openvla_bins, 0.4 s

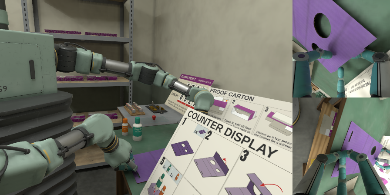R -56 254 675, 36 70 62, 88 -47 2, 0, tips 0 -4 145, 8 5 146, -4 7 145. L 202 234 766, -19 97 -16, 9 18 98, 48, tips 0 32 133, 28 -16 133, -28 -17 133. Base. Camera 413, 3 -97 -22

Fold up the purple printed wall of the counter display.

128 128 128 128 128 128 0 128 128 128 128 128 128 128 128 128 129 128 128 133 125 125 84 128 128 128 128 128 128 128 129 127 128 128 128
